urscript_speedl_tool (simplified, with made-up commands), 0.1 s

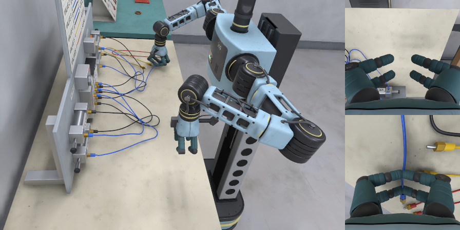R 8 834 1388, 1 100 0, -90 1 44, 0, tips 19 -5 108, 19 6 107, -19 5 108, -19 -5 107. L 102 651 609, 0 100 0, 12 0 -99, 28, tips 19 22 109, 19 -22 109, -19 -22 109, -19 22 109. Base. Camera 842, 7 65 76, 99 -11 0

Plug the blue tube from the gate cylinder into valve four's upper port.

right: speedl(in_tool([0.062, -0.011, -0.237, -0.01, 0.01, -0.40]), a=5)
right: rq_move(255)
right: set_thumb([0.000, 0.000, 0.000])
right: set_index([0.000, 0.000, 0.000])
right: set_middle([0.000, 0.000, 0.000])
right: set_ring([0.000, 0.000, 0.000])
left: speedl(in_tool([0.003, 0.000, -0.001, 0.00, 0.00, 0.00]), a=5)
left: rq_move(191)
left: set_thumb([0.000, 0.000, 0.000])
left: set_index([0.000, 0.000, 0.000])
left: set_middle([0.000, 0.000, 0.000])
left: set_ring([0.000, 0.000, 0.000])
set_base([0.000, 0.000, 0.00])
